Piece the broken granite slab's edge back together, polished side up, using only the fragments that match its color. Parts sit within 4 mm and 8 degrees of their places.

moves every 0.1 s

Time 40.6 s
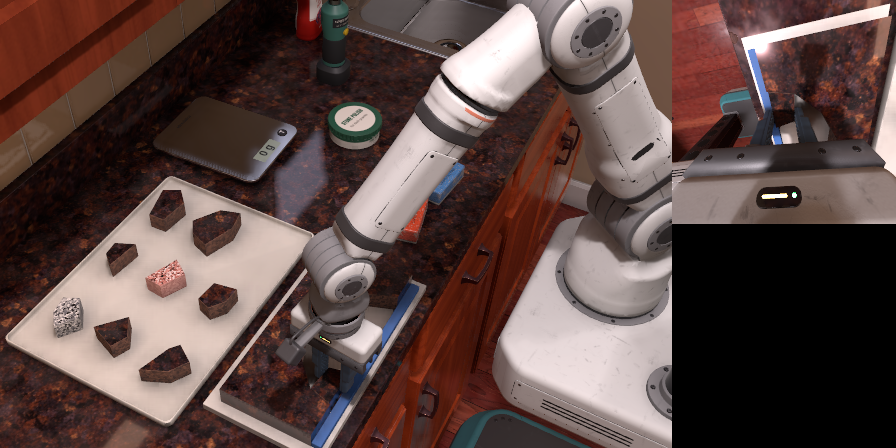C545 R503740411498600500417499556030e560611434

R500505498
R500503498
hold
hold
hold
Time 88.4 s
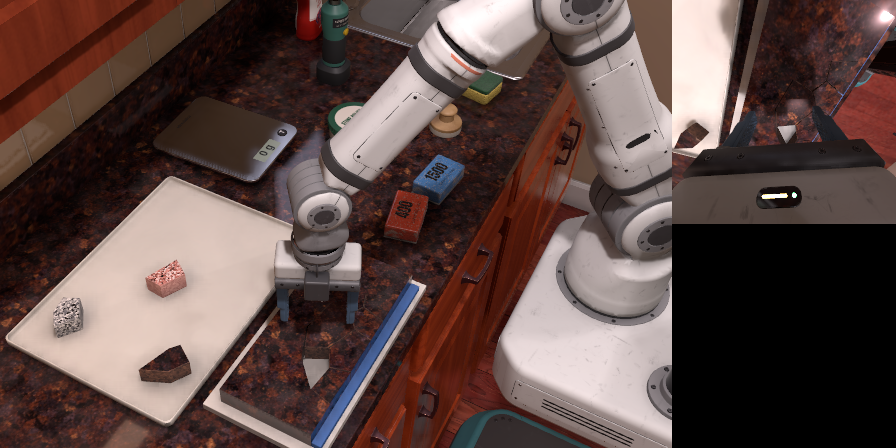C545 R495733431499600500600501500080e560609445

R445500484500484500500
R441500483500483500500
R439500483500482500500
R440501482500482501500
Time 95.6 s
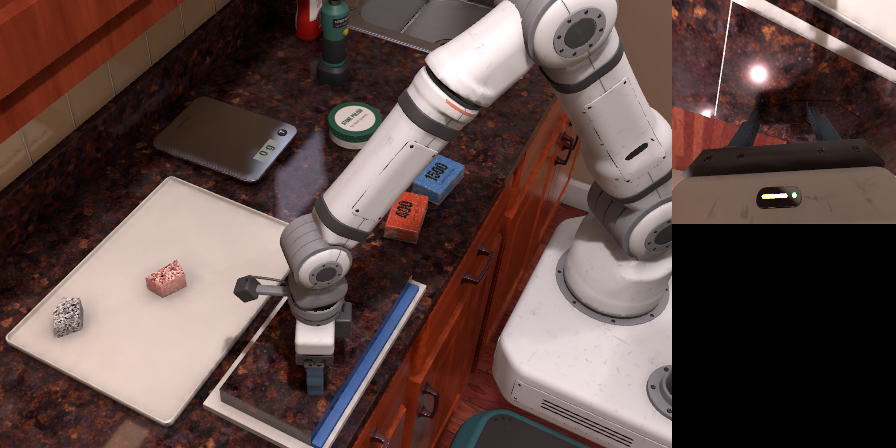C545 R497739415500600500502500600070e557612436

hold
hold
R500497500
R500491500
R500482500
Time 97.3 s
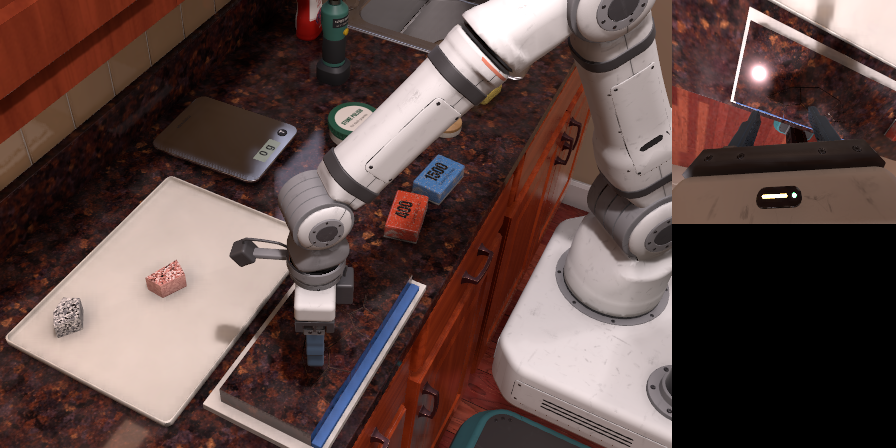C545 R497722415500600500502500600069e567606439

hold
hold
hold
hold
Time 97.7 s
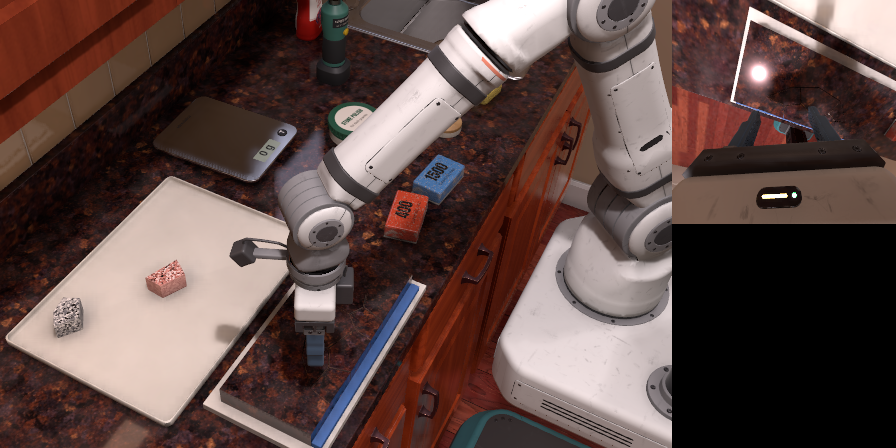C545 R497722415500600500502500600069e567606439

done
